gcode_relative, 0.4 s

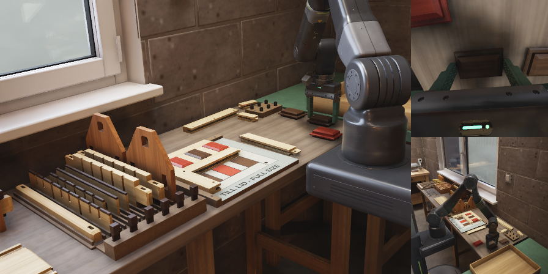R 408 -339 826, 0 0 -100, 100 -1 0, 85. Base. Camera -434 1043 1359, 67 -66 -35, -71 -70 -6

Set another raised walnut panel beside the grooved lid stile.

G91 G1 X0.4 Y0.2 Z0.1 A0.0 B0.0 C0.0 S61.2
